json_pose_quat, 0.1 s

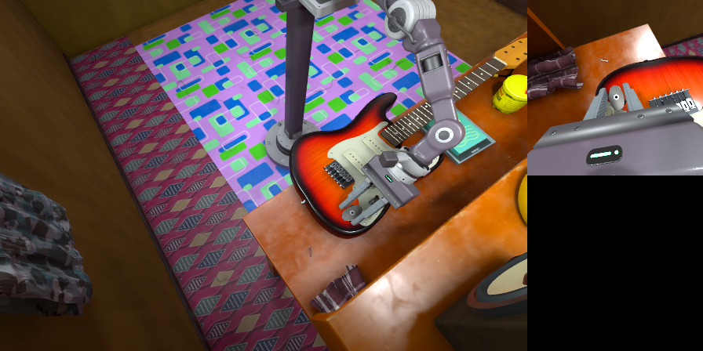R 680 -277 61, 2 -63 -78, -100 -4 0, 35. Camera 796 -532 695, -43 16 -89, 46 89 -6
{"arm": {"position": [0.680, -0.277, 0.061], "rotation": [0.230, 0.680, -0.654, 0.239], "gripper": 0.035}}

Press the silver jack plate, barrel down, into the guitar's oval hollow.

{"arm": {"position": [0.680, -0.278, 0.062], "rotation": [0.229, 0.680, -0.654, 0.238], "gripper": 0.045}}
